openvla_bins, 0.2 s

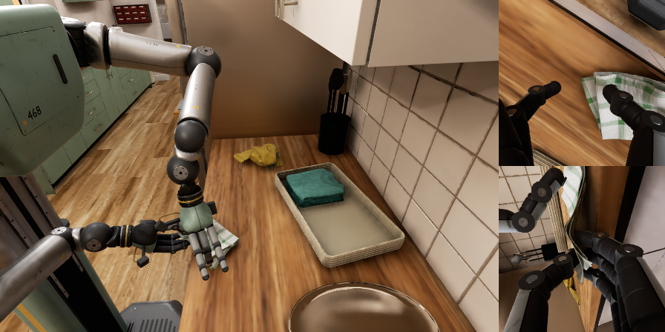R -184 202 783, 93 7 35, -24 85 48, 1, tips 0 -9 146, 23 3 147, 0 10 149, -23 2 146. L -113 228 688, 18 95 26, -39 -17 90, 48, tips 0 34 145, 23 -101 130, 0 -32 147, -23 -100 132. Base. Camera 1524, -4 -83 -55

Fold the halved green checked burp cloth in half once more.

128 128 128 128 128 128 0 128 128 129 128 129 128 128 128 128 128 128 128 127 130 130 128 128 128 98 128 128 128 128 128 128 128 128 128 128 128 128 128 128 128
